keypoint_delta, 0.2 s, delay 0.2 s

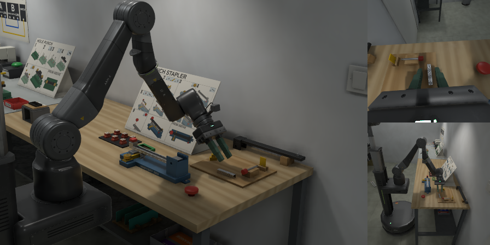R 146 594 1493, 51 71 -48, -68 0 -73, 32. Base. Camera 668, 1 30 95, 100 -2 0

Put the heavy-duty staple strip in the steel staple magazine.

R500505499502499500502500500
